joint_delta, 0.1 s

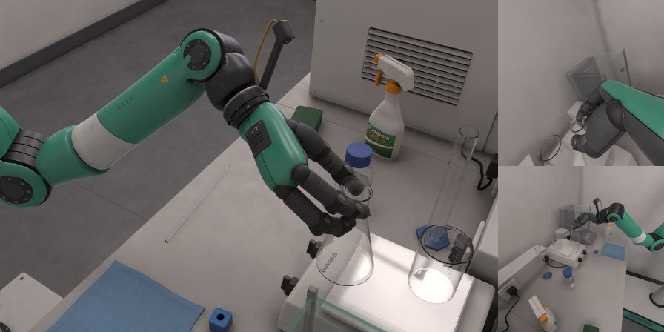R joints -33 22 106 -44 -81 105, 744 245 274, 74 34 -58, 41 -91 0, 29, tips 22 31 153, 30 80 155, 5 80 154. Camera 887 -217 727, -41 64 -65, 84 54 0

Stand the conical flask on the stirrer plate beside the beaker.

R509513465503524512486t502519495i499487496m500495498
